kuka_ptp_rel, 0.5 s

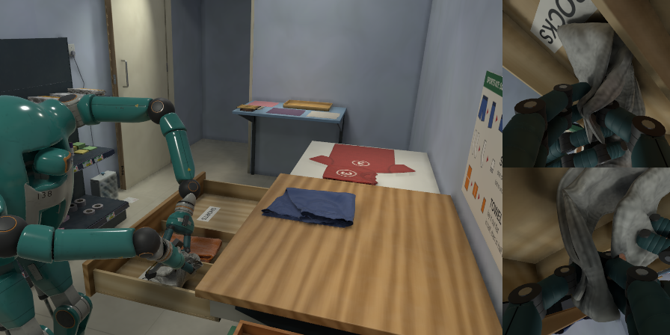R joints 70 35 -55 62 104 -52 -128, 604 -15 813, 13 73 -68, -87 42 28, 0, tips 0 -7 146, 12 4 147, -12 6 147. L joints 107 37 -132 77 34 28 5, 539 7 805, 7 -73 -68, 73 50 -47, 0, tips 0 8 146, 12 -4 147, -12 -4 147. Torso joints 459. Base. Camera 1058 -954 1476, -26 91 -33, 96 29 3

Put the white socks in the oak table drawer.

R: PTP_REL {A1 0.11, A2 0.18, A3 -0.02, A4 0.33, A5 -0.09, A6 0.05, A7 0.26}
L: PTP_REL {A1 -1.31, A2 -2.36, A3 0.43, A4 -5.71, A5 -6.17, A6 1.40, A7 16.51}
